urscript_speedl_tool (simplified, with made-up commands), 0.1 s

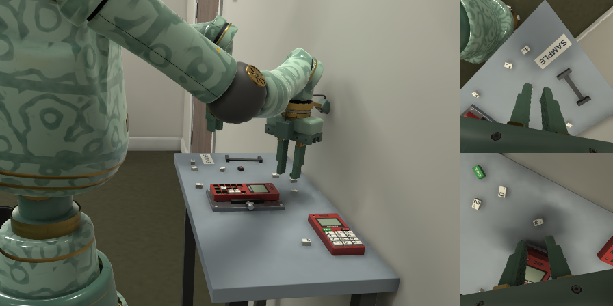R 146 360 1003, -1 100 -1, 76 0 -65, 27. L -17 315 1164, 0 100 -1, 70 1 71, 15. Base. Camera 1196, 2 31 95, 100 -6 0

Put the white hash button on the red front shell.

right: speedl(in_tool([0.022, 0.012, 0.000, -0.01, -0.02, -0.13]), a=5)
right: rq_move(193)
left: speedl(in_tool([0.000, 0.000, 0.000, 0.00, 0.00, 0.00]), a=5)
left: rq_move(220)
set_base([0.000, 0.000, 0.00])
